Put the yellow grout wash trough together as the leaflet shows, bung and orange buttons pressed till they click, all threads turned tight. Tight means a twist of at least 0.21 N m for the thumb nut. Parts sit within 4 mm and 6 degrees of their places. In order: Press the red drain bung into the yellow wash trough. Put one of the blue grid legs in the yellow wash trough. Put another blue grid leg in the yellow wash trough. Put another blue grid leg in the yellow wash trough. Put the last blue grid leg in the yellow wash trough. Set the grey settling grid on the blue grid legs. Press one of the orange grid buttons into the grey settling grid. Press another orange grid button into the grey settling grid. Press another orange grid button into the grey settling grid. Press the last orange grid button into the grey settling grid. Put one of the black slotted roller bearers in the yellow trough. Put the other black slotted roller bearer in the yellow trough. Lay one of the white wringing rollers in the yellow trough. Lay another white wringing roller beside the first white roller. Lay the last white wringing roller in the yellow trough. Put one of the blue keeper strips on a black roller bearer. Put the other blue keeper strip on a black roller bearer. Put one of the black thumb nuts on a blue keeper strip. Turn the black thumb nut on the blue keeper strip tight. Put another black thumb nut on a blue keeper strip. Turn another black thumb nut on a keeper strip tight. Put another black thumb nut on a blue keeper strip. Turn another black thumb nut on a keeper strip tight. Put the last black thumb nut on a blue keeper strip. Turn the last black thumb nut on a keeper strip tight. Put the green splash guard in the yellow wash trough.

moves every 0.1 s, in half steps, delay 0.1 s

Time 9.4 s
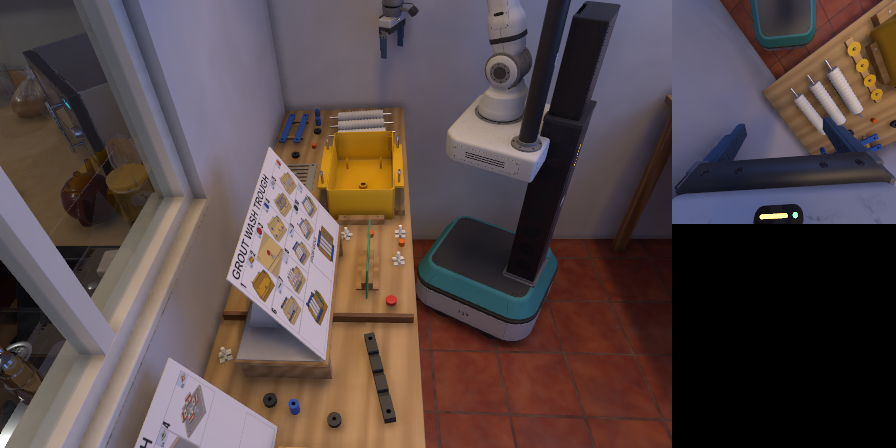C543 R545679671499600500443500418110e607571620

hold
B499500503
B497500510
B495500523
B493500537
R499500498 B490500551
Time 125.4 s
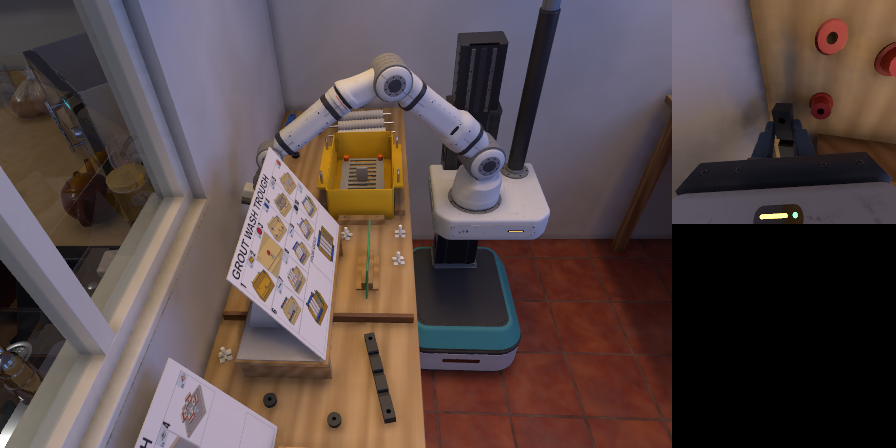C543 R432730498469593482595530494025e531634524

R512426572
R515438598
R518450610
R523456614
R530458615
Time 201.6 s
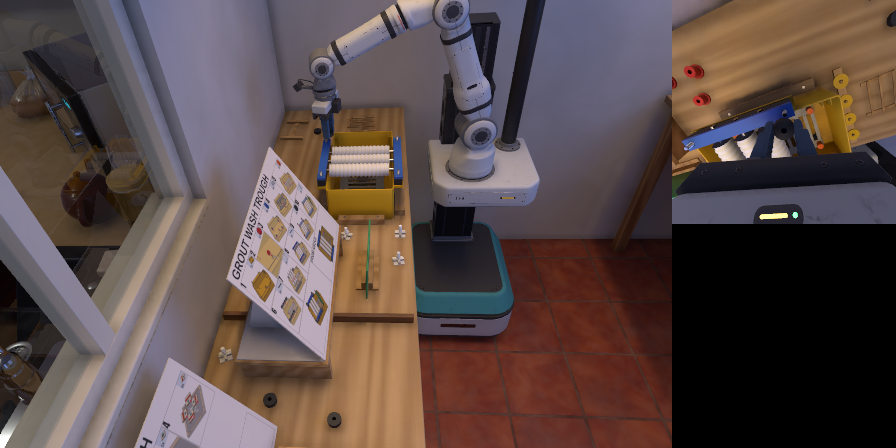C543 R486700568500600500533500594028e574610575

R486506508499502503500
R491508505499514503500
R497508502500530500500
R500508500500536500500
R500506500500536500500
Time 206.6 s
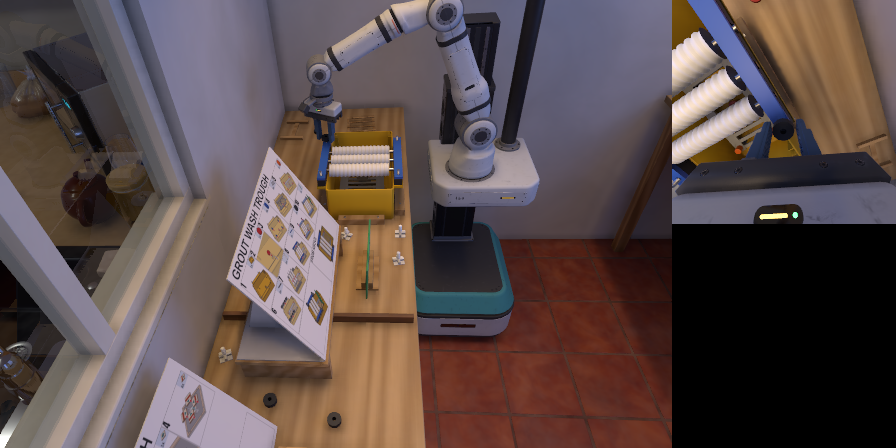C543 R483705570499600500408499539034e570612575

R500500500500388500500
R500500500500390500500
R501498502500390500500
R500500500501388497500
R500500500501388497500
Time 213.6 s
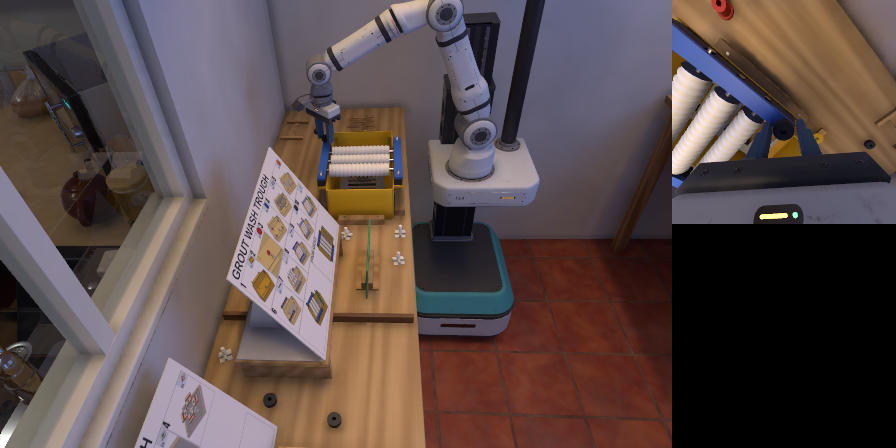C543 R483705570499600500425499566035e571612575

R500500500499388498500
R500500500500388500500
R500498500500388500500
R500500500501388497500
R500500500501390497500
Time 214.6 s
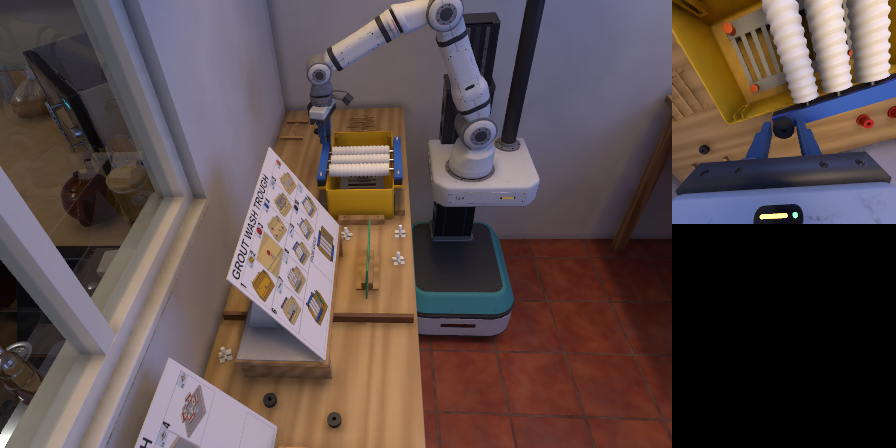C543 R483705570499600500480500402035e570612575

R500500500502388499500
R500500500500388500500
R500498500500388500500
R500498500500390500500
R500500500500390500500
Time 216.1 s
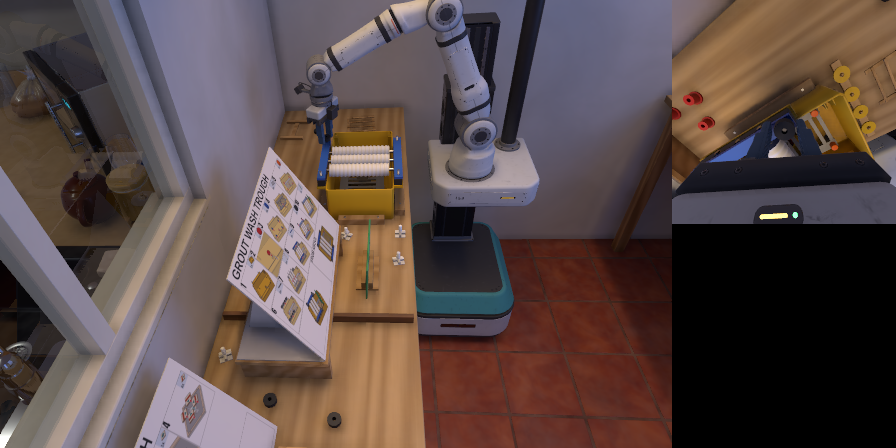C543 R483705570499600500552500585035e570612575

R500500500500500500465
hold
R500500500
hold
hold
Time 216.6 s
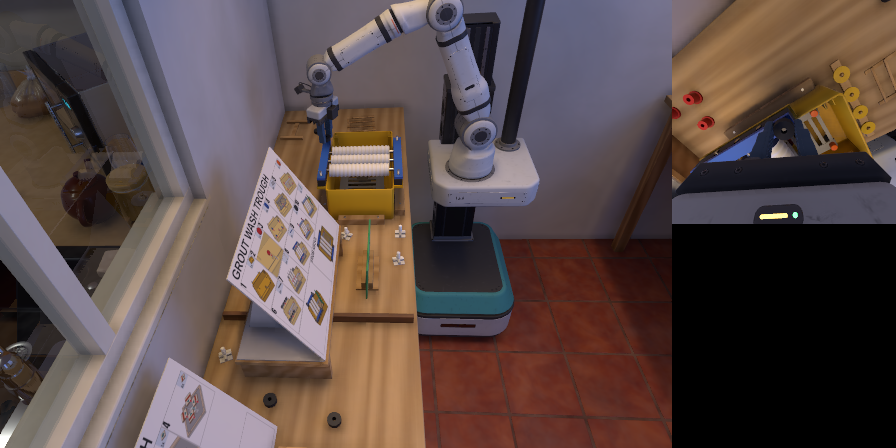C543 R483705570499600500552500585028e570612575

hold
R499500498500548500500
R499500498500594500500
R499500498500610500500
R499500498501612502500
R499500498501614502500
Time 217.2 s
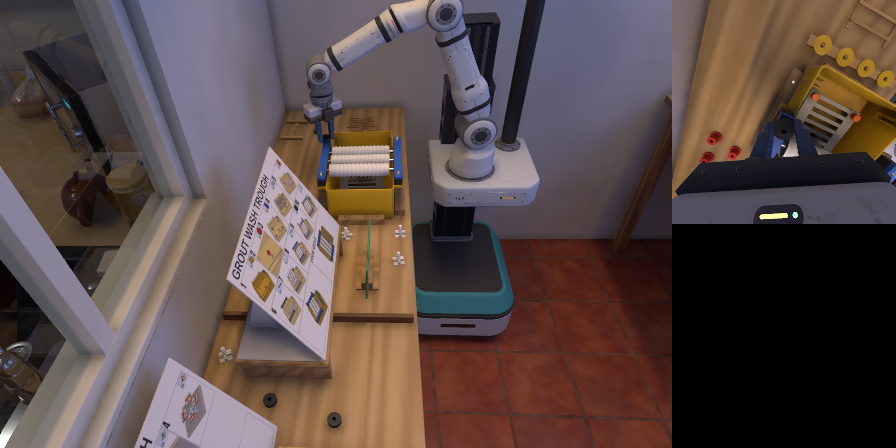C543 R483705570499600500593500537028e570612575

R499500498501614502500
R497500499499612503500
R497500499499612503500
R497500499501614502500
R497500499501614502500
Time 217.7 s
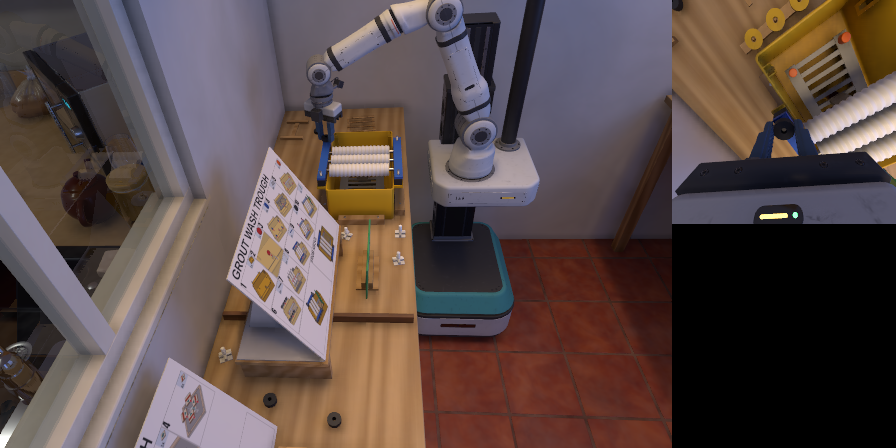C543 R484705570500600500579500439028e570612575

R497500499501614502500
R497500499502614503500
R497500499502612503500
R497500499501612502500
R496500500501614502500
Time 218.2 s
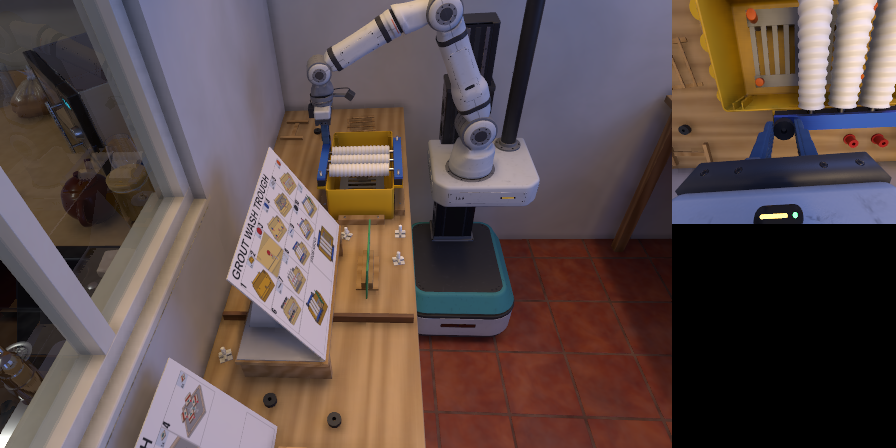C543 R484705570499600500487500401028e570612575

R496500500501614502500
R496500500501614502500
R496500500501614502500
R497500502501612502500
R498500501503612501500
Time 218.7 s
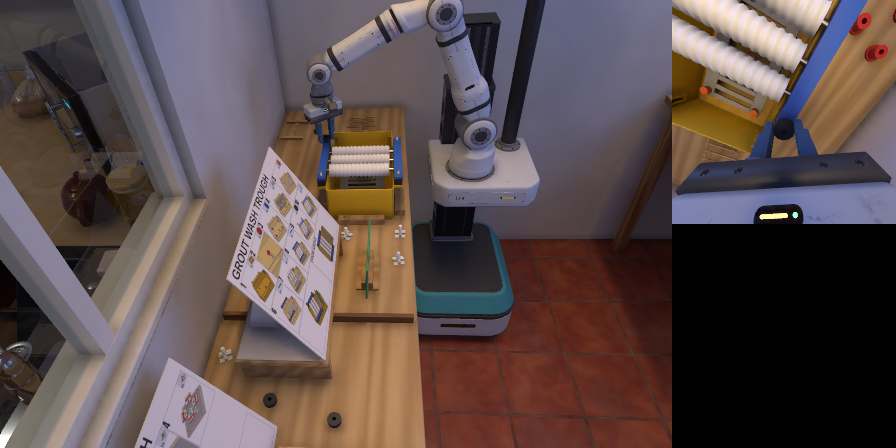C543 R484705570499600499408499462028e570612575

R498500501503614501500
R498500501501614502500
R498498501501612502500
R498498501501612502500
R498498501501612502500
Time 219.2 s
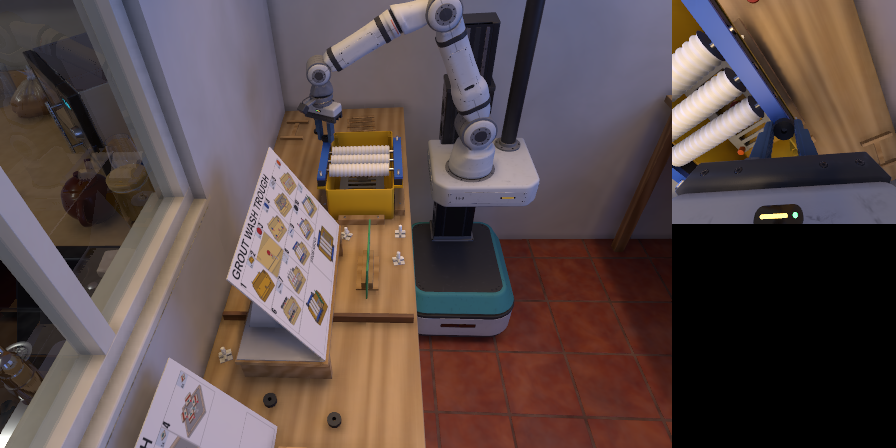C543 R483705570500600500420500560028e570612575

R498498501501604502500
R498498501501566502500
R498498501501524502510
R498498501501504502506
hold
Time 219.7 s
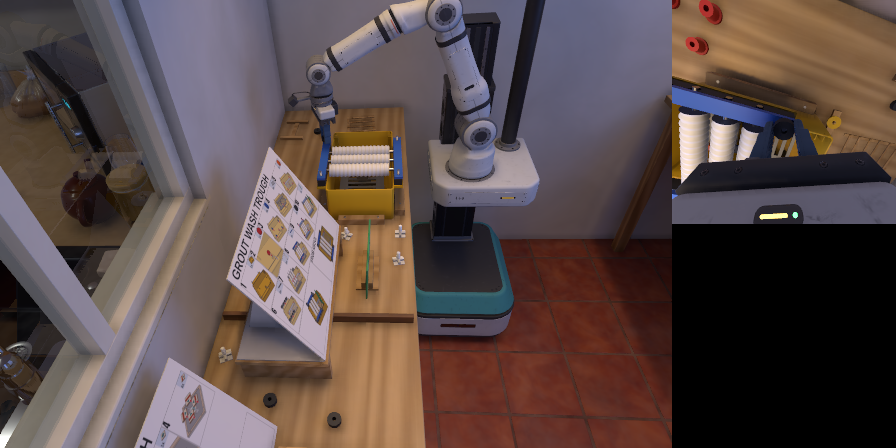C543 R483705570500600499469500595030e570612575

hold
R502500499500492500500
R502500499500452500500
R500500500502412499500
R500500500502392499500
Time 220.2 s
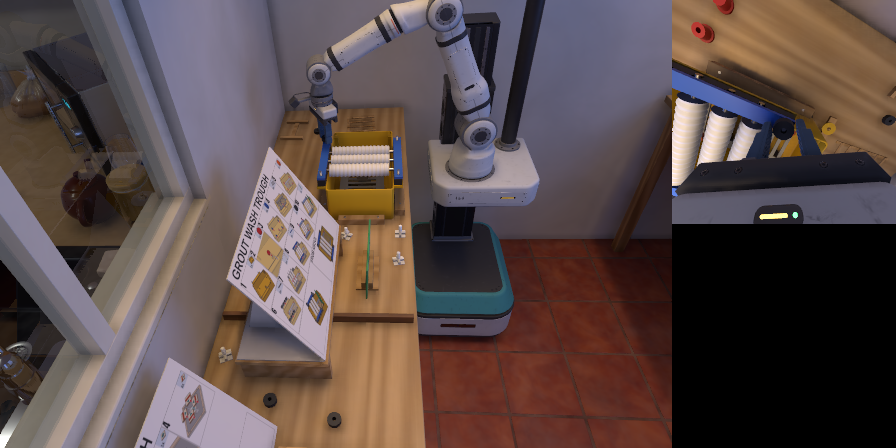C543 R483705570499600500448500585034e570612575

R500500500500388500500
R500500500500388500500
R500500500499388498500
R500500500499388498500
R500500500500388500500
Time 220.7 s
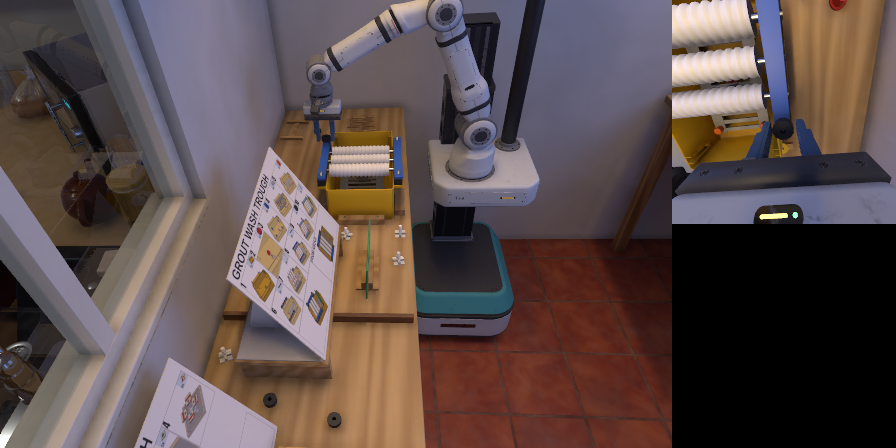C543 R483705570499600500400499499034e570612575

R500500500500388500500
R500500500502388499500
R500500500502388499500
R502500499499388498500
R500500500499388498500
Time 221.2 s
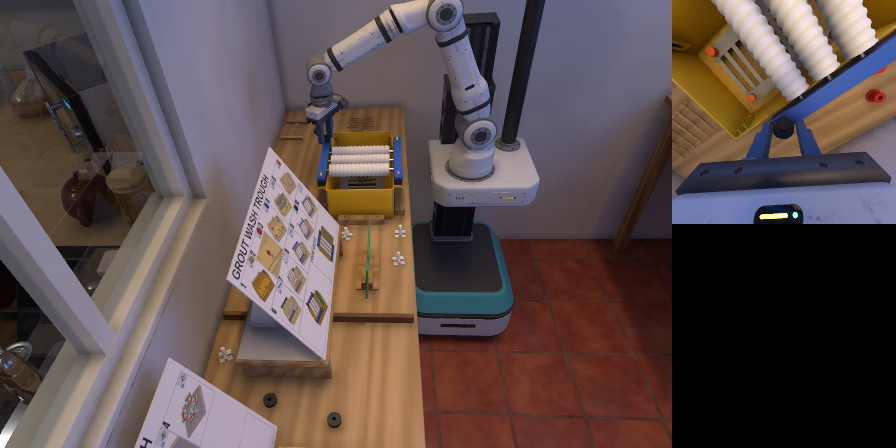C543 R483705570499600500451500413034e570612575

R498500501500388500500
R500498500500388500500
R502498499502388499500
R500500500502388499500
R500500500500388500500
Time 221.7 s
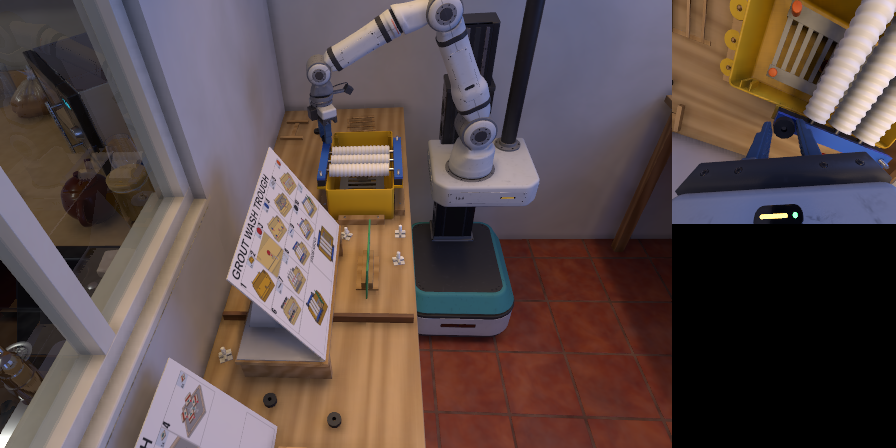C543 R483705570499600500551501414034e570612575

R500500500499388498500
R500500500502388499500
R500500500500388500500
R500500500500388500500
R501500502500388500500
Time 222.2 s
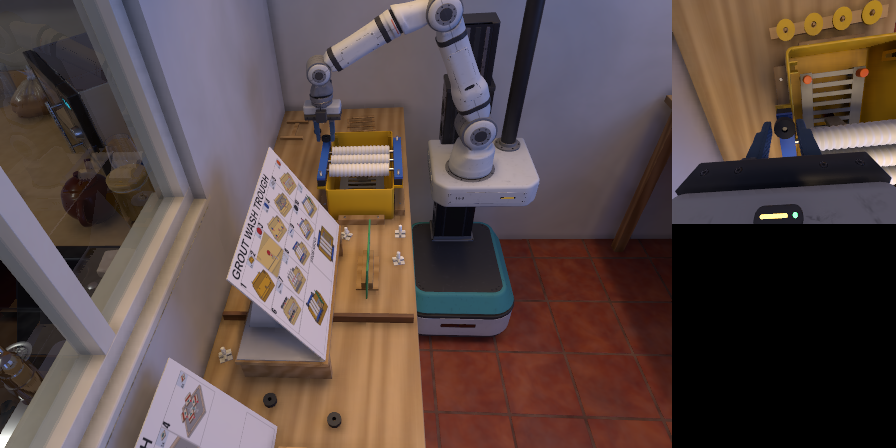C543 R483705570499600500600501500034e570612575

R500500500502388499500
R500498500502388499500
R500500500499396498500
R500500500499434498500
R500500500500476500500
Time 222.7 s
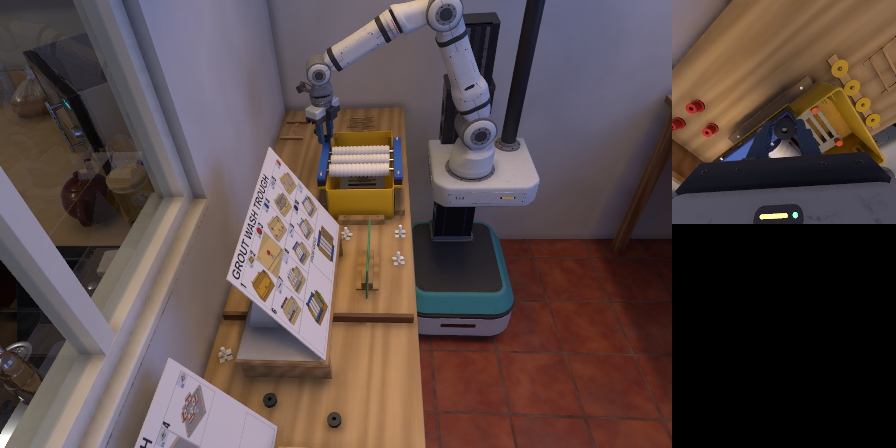C543 R483705570500600500555500583034e570612575

hold
hold
R500500500500500500466
hold
hold
R500502500
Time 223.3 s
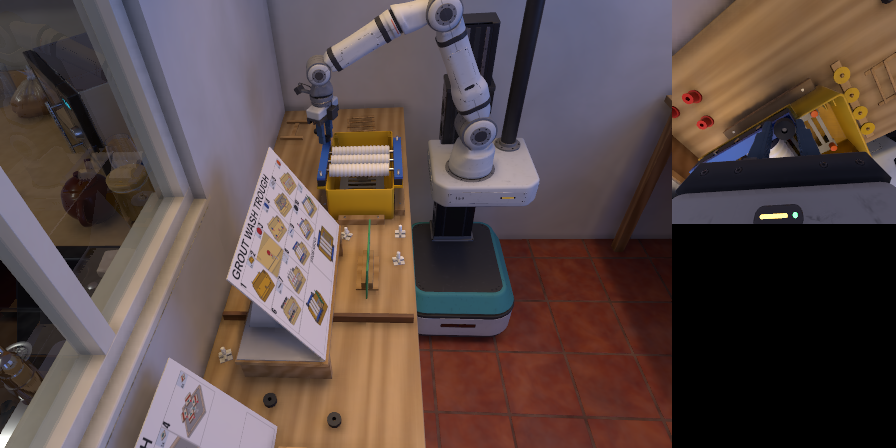C543 R483705570499600500551500586030e570612575

hold
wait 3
R499502498500546500500
R499502498498594501500
R499502498499612503500
R499500498501612502500
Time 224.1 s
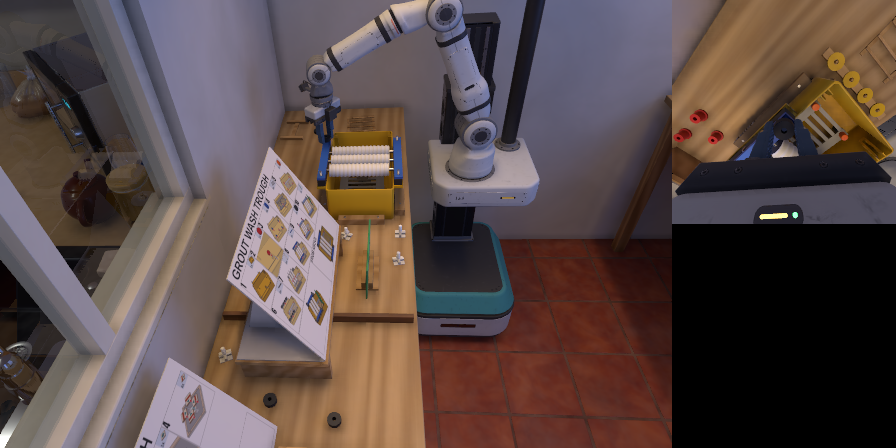C543 R483705570500600500577500564029e570612575

R499500498499612503500
R499500498499614503500
R497500499499614503500
R497500499499612503500
R497500499502612503500
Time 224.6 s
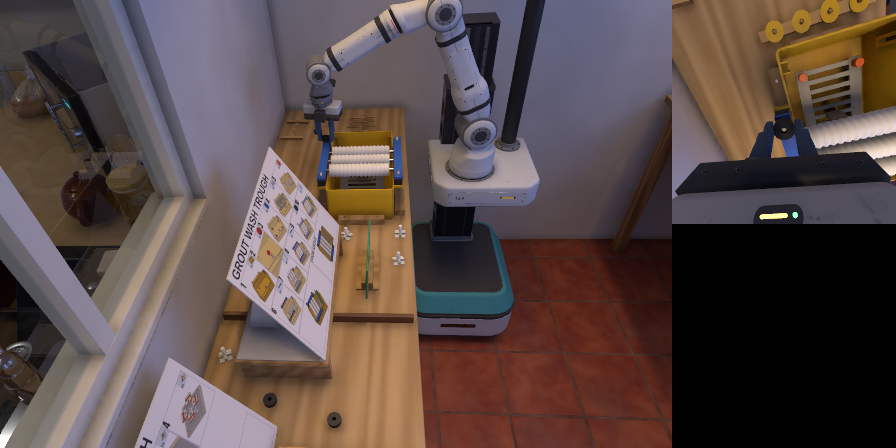C543 R484705570500600500594500466029e570612575

R497500499502614503500
R497500499502614503500
R497500499502612503500
R497500499502612503500
R497500499501614502500
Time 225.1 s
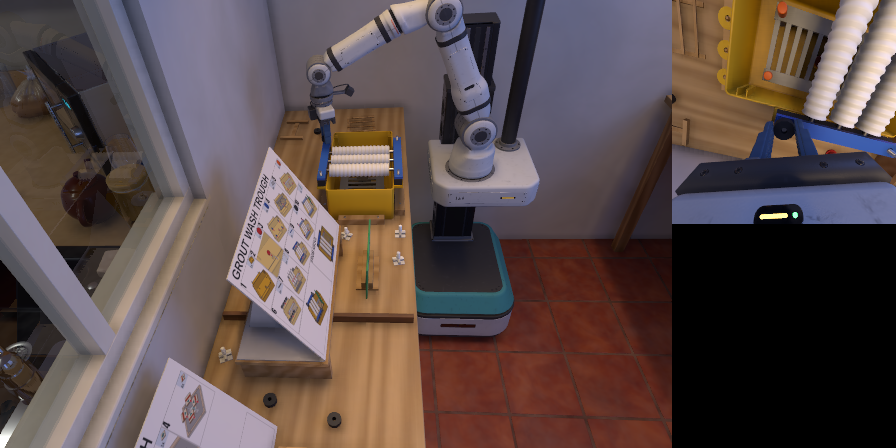C543 R484705570500600500519500402029e570612575

R496500500501614502500
R496500500501612502500
R496500500503612501500
R496500500503614501500
R497500502501614502500
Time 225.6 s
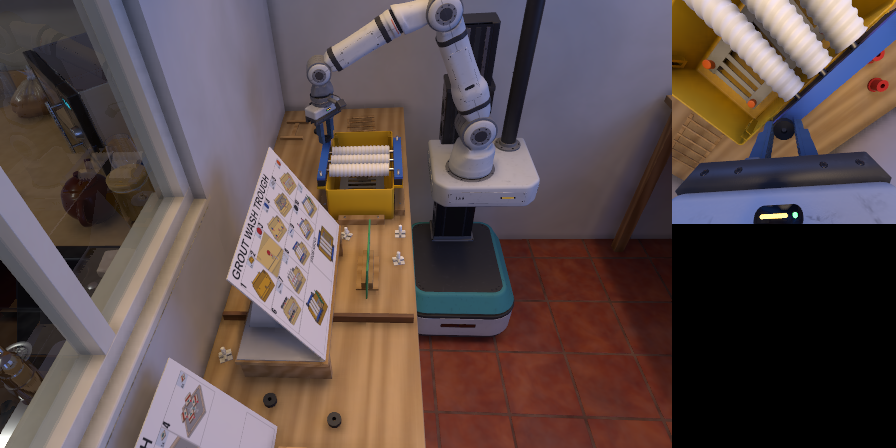C543 R484705570500600499424499435029e570612575

R497500502501612502500
R498500501501612502500
R498500501501614502500
R498500501501614502500
R498500501503612501500
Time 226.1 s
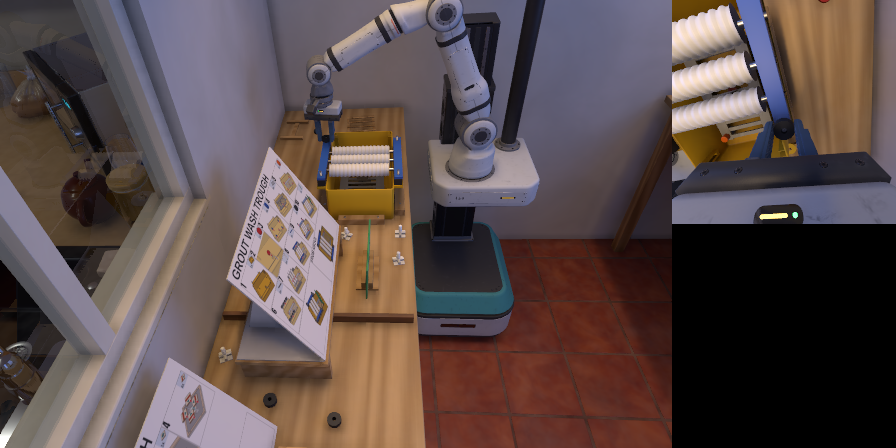C543 R483705570499600499406500533029e570612575

R498500501503612501500
R498500501501604502500
R498500501501566502500
R498498501501524502510
R498498501501504502506
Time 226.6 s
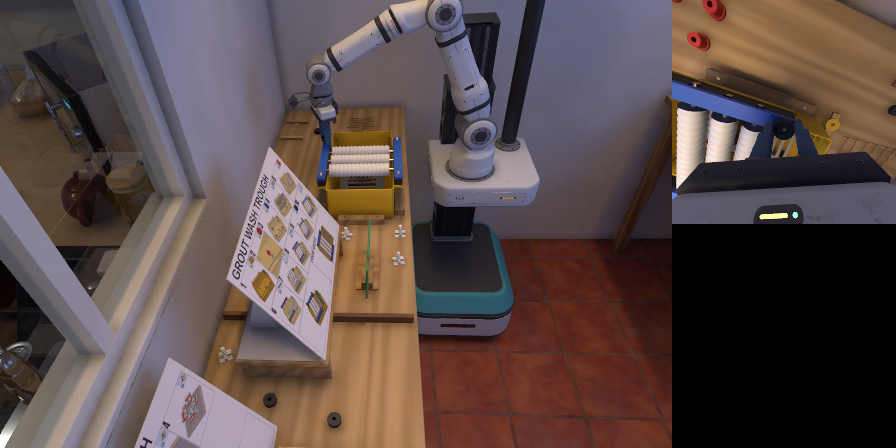C543 R483705570500600499467500595029e570612575

hold
hold
R502500499503492501500
R502500499502456499500
R500500500500418500500
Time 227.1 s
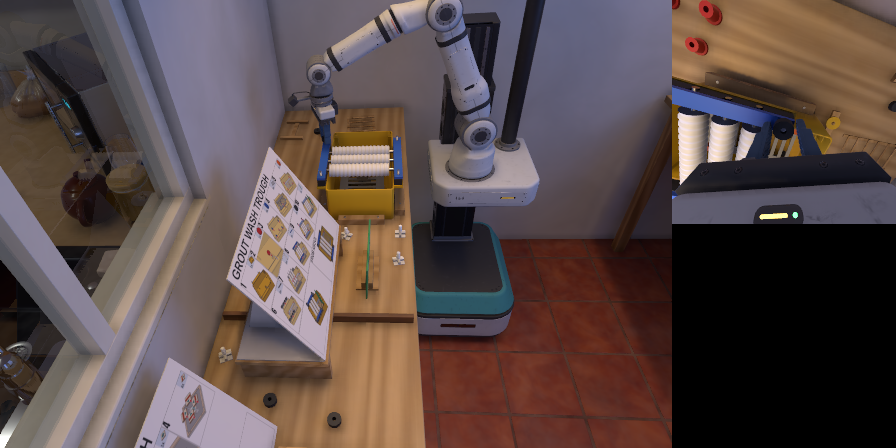C543 R483705570499600500467499595035e570612575

R498500501500400500500
R500500500500396500500
R500500500499394498500
R500500500499394498500
R500500500500396500500
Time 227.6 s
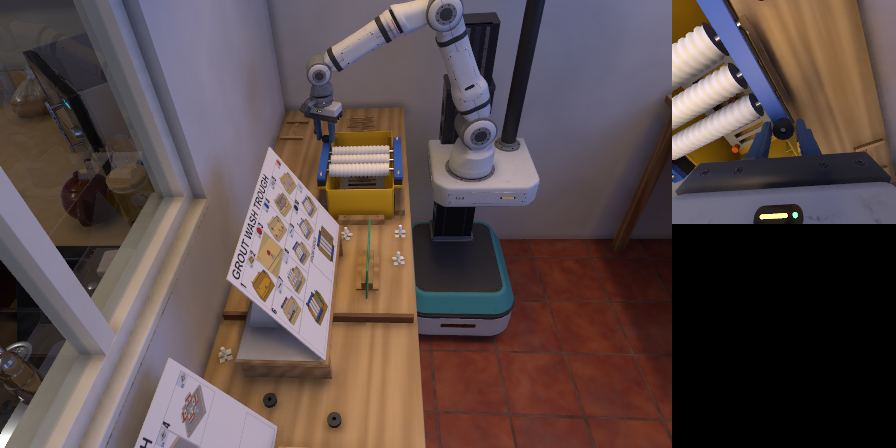C543 R483705570499600500406499535035e570612575

R502500499500396500500
R500500500502396499500
R500500500502396499500
R500500500500396500500
R500500500499394498500
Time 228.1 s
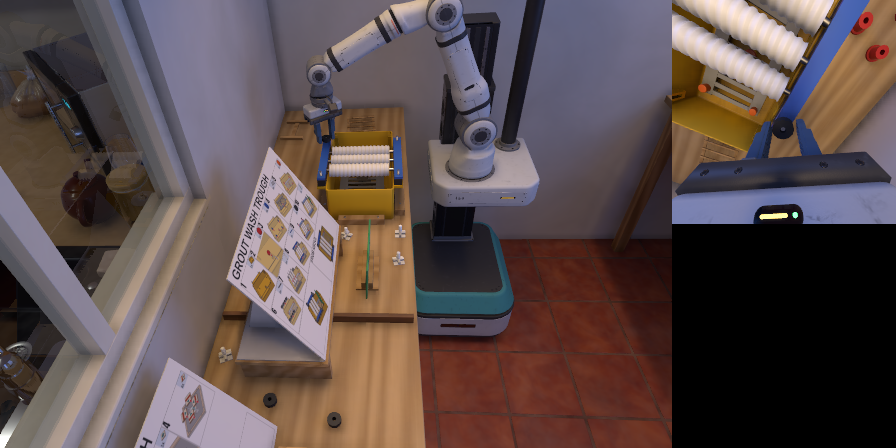C543 R483705570499600500418499443035e570612575

R500500500501394497500
R500500500502396499500
R500498500500396500500
R500498500500396500500
R500500500499396498500
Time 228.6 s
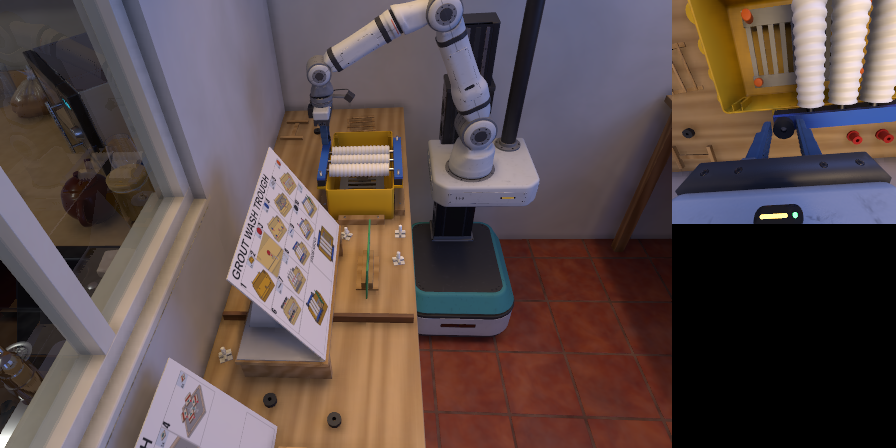C543 R483705570499600500511500401035e570612575

R500500500499396498500
R500500500500396500500
R500500500500394500500
R500500500502394499500
R500500500502396499500
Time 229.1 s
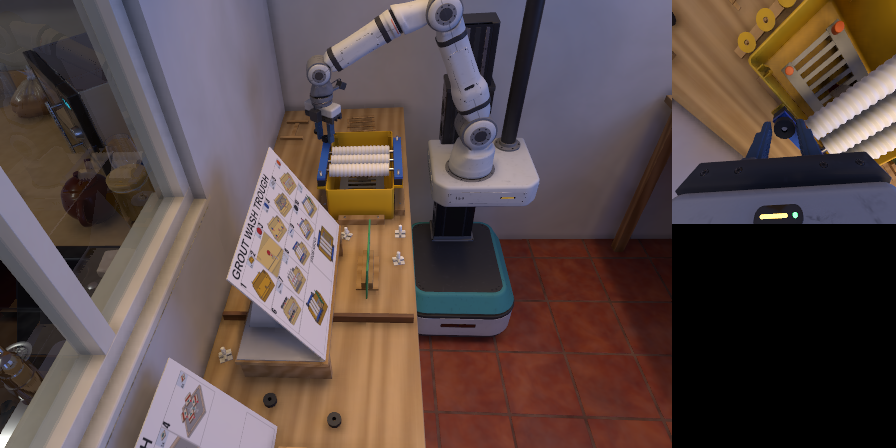C543 R483705570499600500584501445035e570612575

R500500500500396500500
R500500500500396500500
R500500500500396500500
R500500500500396500500
R500498500500394500500
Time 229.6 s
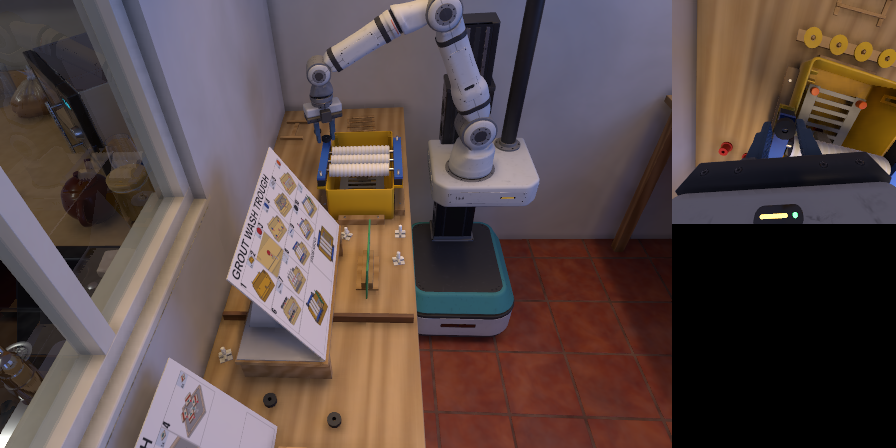C543 R483705570499600500592501538035e570612575

R500500500500402500500
R500500500500438500500
hold
R500500500
hold
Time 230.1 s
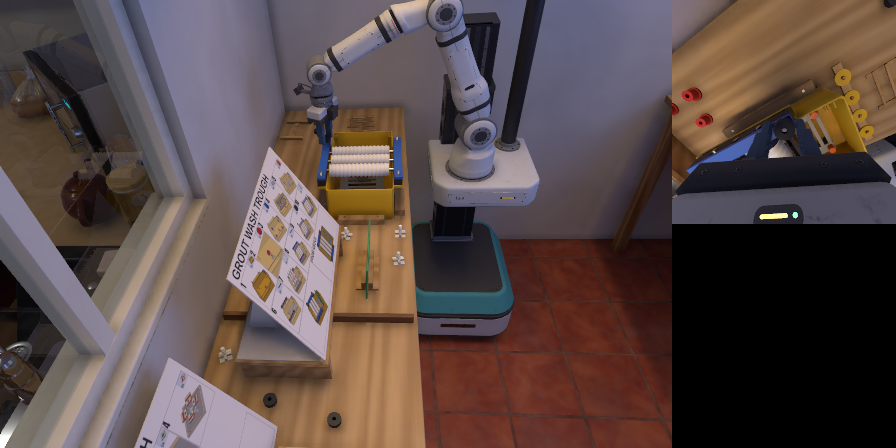C543 R483705570499600500549501587035e570612575

R500500500500500500465
R500500500
hold
hold
hold
hold
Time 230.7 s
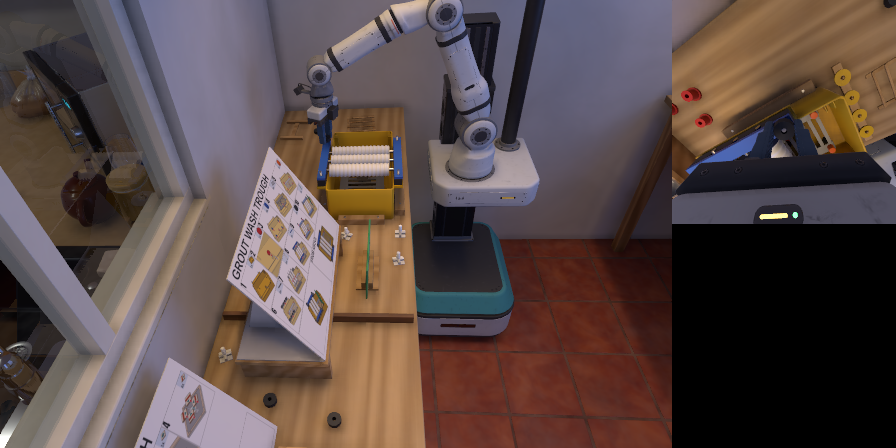C543 R483705570499600500549501587029e570612575

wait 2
R499500498500542500500
R499500498500586500500
R499500498500604500500
R499500498500604500500
R499500498500604500500
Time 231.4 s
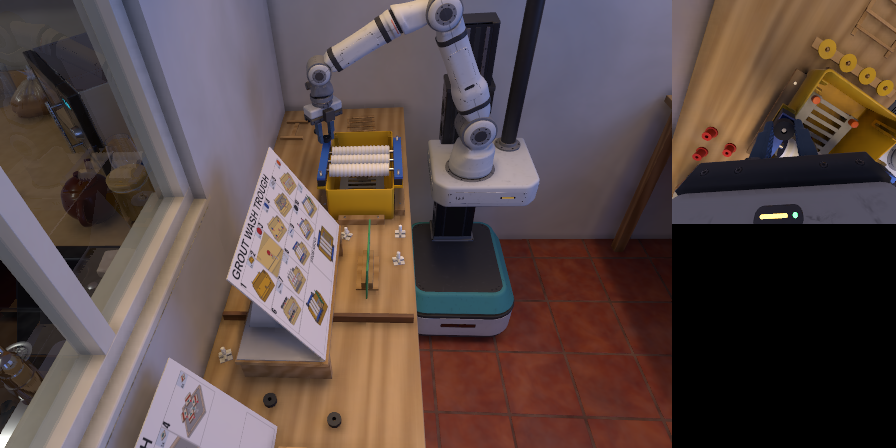C543 R483706570499600500589501545029e570612575

R499500498500604500500
R499500498501604502500
R498500497501604502500
R496500498501604502500
R496500498501604502500
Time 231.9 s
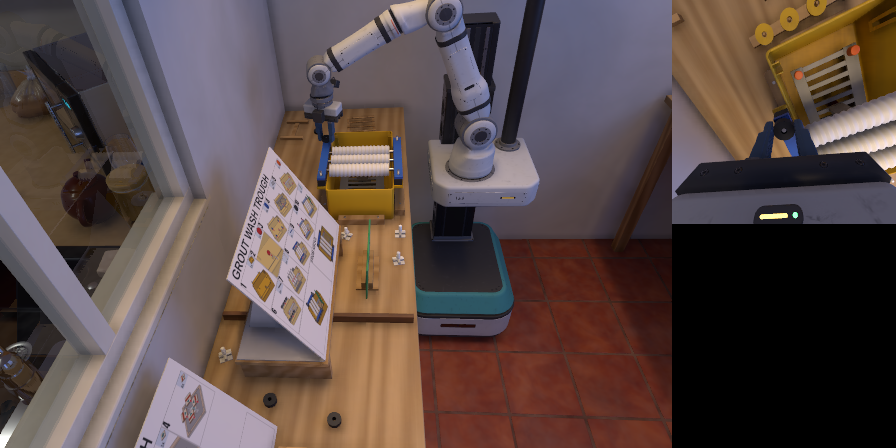C543 R484706570500600500588500453029e570612575

R496500498501606502500
R496500498501606502500
R496500498502604503500
R496500500502604503500
R496500500501604502500
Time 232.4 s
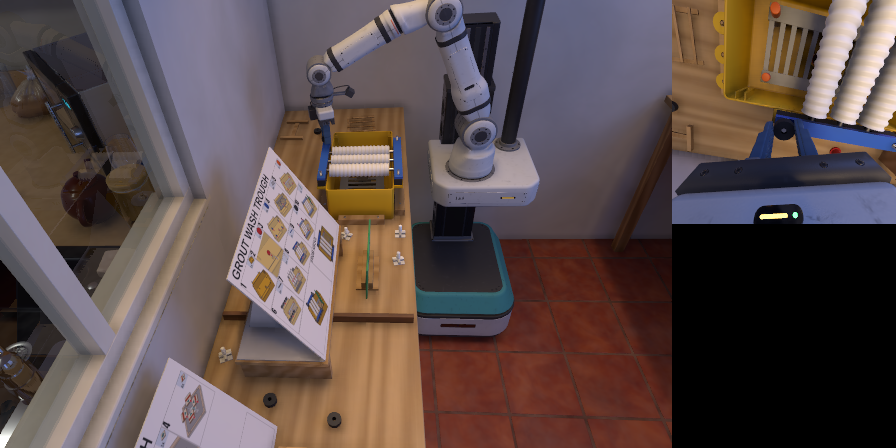C543 R484706570500600500512500401029e570612575

R496500500501604502500
R496500500501604502500
R496500500501606502500
R496500500503606501500
R497500502503604501500
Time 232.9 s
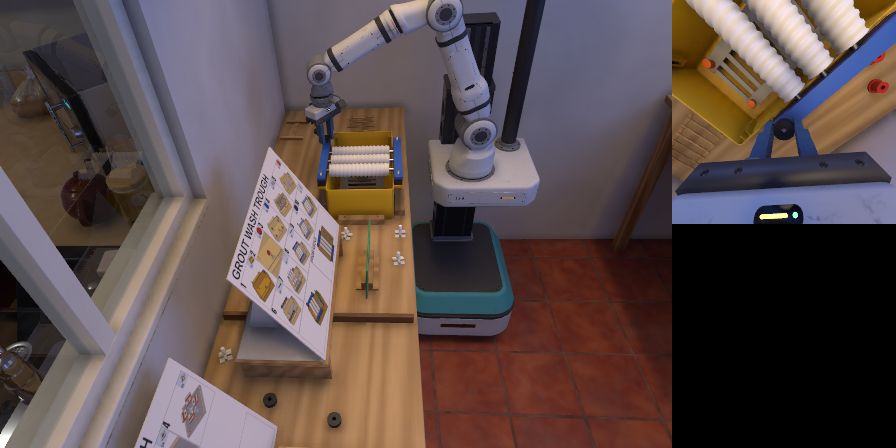C543 R484706569500600499426499433029e570612575

R497500502503604501500
R497498502503606501500
R497498502503606501500
R497498502501600502500
R498498501501566502500
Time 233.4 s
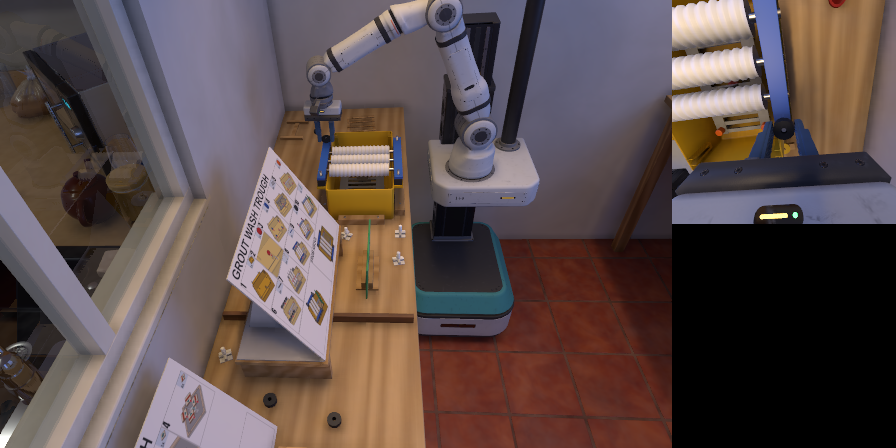C543 R483706570500600500402500520030e570612575

hold
hold
hold
R497500499498526501500
R497500499498546501500
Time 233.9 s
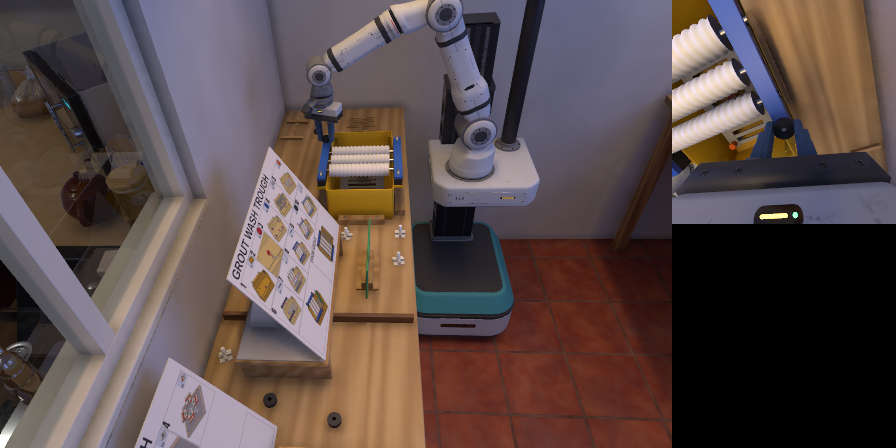C543 R483706570500600500409499541027e570612575

R498500501501536502500
hold
hold
R498500501500506500500
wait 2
R498500501500504500510
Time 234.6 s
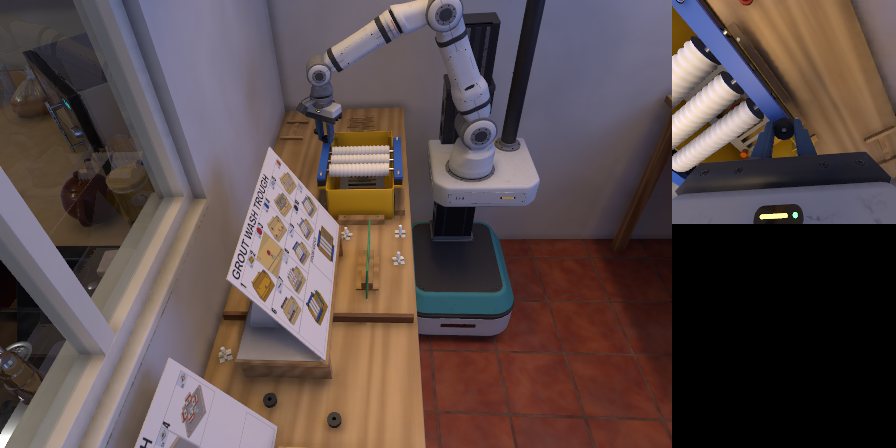C543 R483706570500600500418500557027e570612575

R498500501500504500508
hold
hold
hold
hold
hold
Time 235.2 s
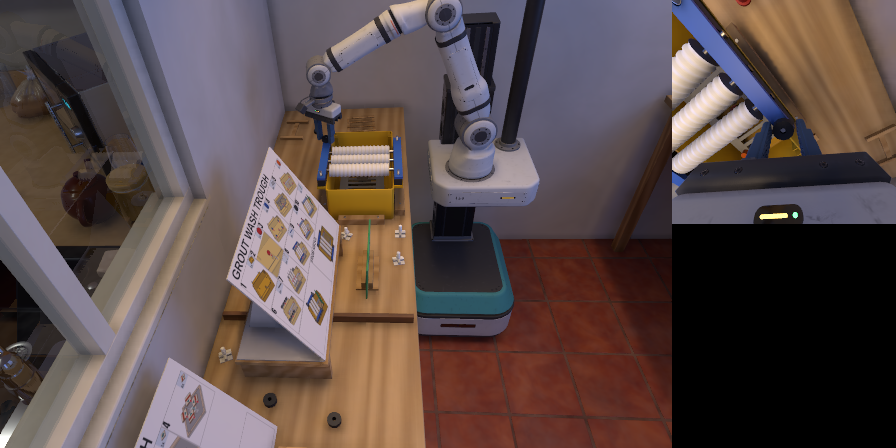C543 R483706570499600500419499558035e570612575

hold
R499474503500498500500
R498452513500492500500
R494458538500474500500
R488480567500452500505
R483504593500434500500
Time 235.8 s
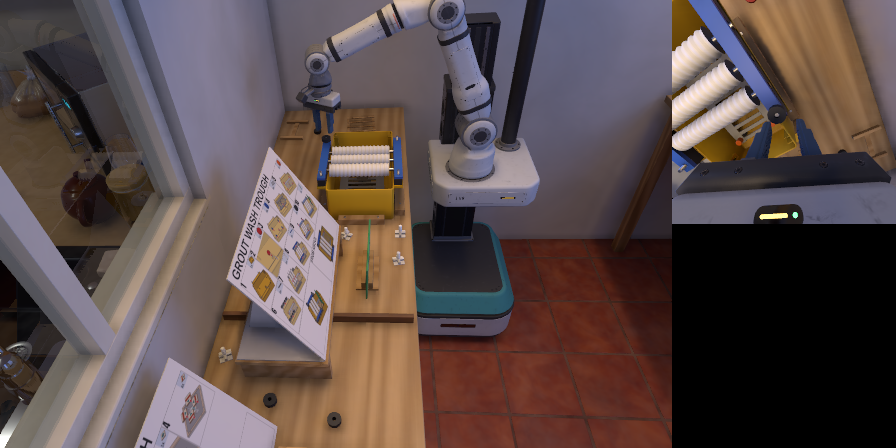C543 R482698578499600500409499542037e571611577

R480522609499422498500
R479532614499418498500
R479538614500416500500
R482542615500418500500
R480544613500418500500
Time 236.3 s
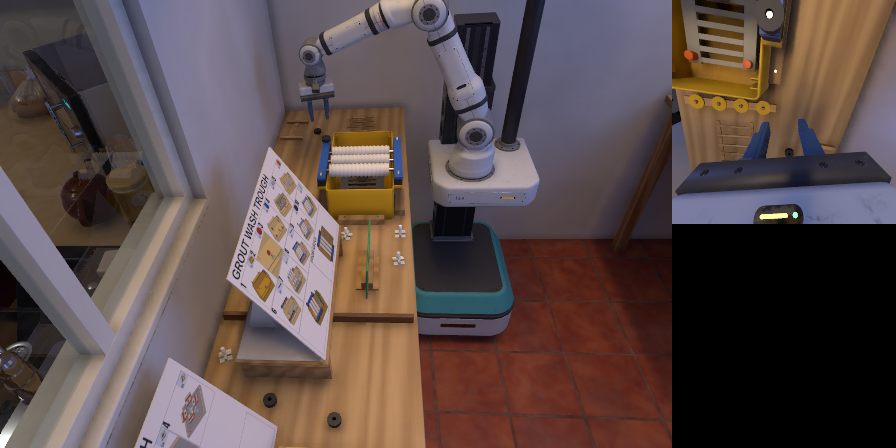C543 R476706608500600499405500469040e562616588

R479546612500418500500
R479546612500420500500
R480548609503422501500
R481548602503426501500
R486542580501442502500
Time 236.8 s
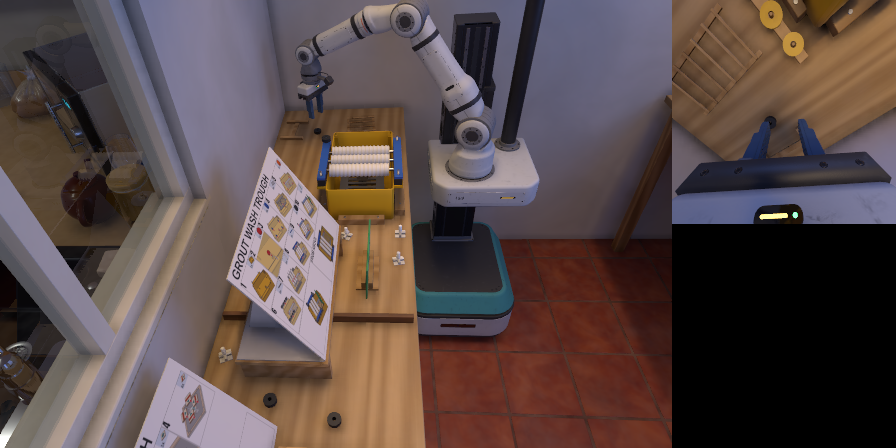C543 R472718635500600500444500417040e552623599

R489538557500458500500
R494536529500478500500
R496534509
R500520500503498501500
hold
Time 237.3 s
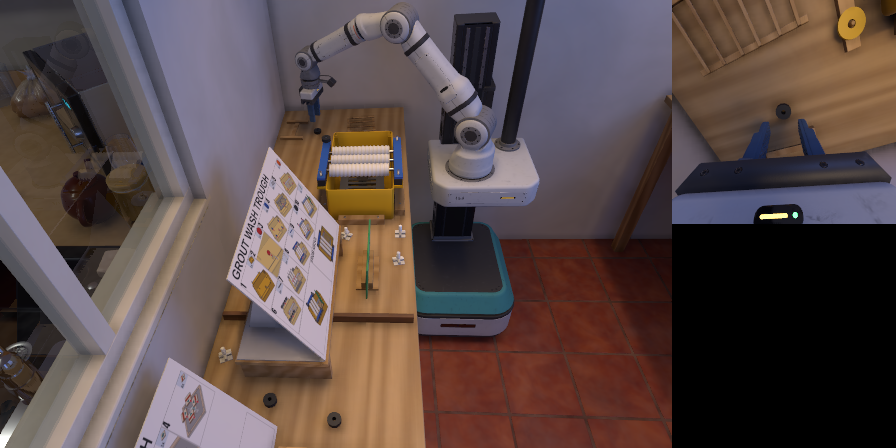C543 R470728645500600500468500405040e545630607

hold
R500500500
hold
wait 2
R502524499500502500500
R502550499
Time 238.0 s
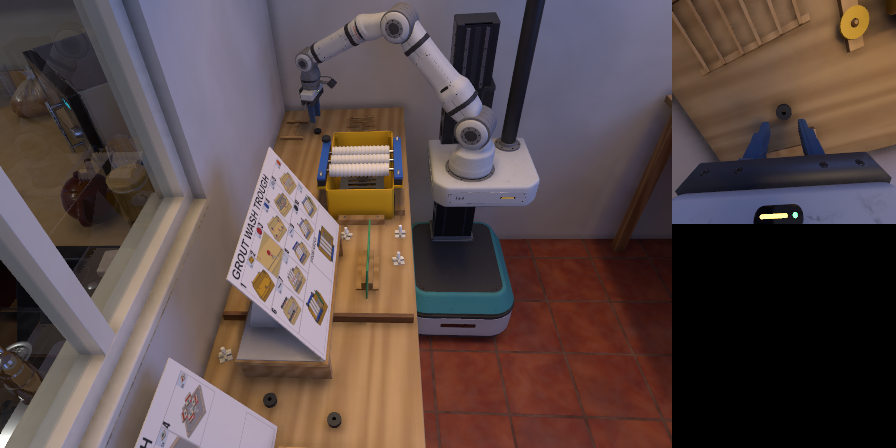C543 R470728645500600500468500405040e546630607

R502560499497500499500
R503552501
R503540501
R502530499
R499516498
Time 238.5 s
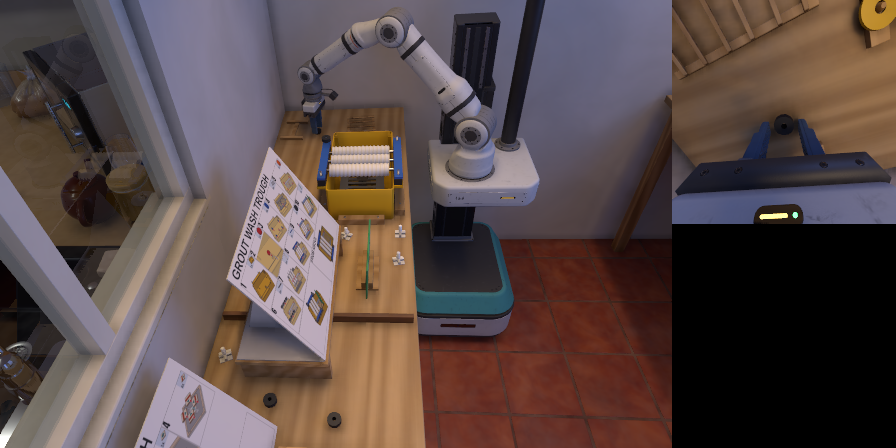C543 R470741645500600499468499405040e542635609

hold
hold
R500498500500502500460
hold
hold
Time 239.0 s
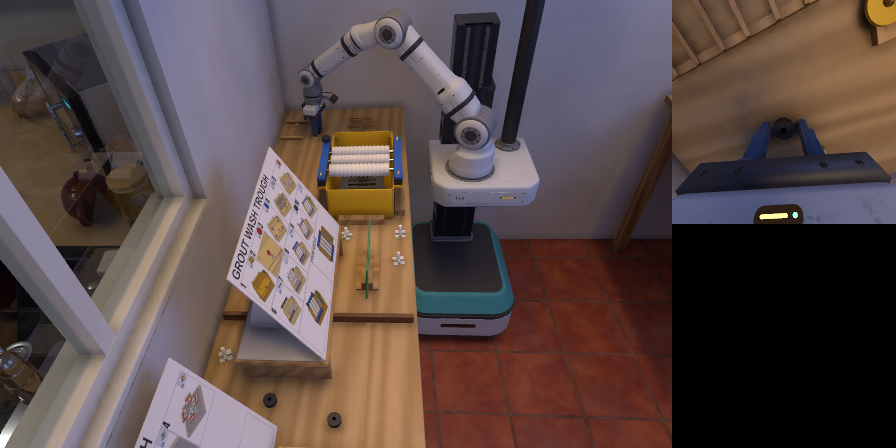C543 R470743645500600499467499406040e541635610

R500500500
hold
hold
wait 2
R500464500
R502426499500498500500
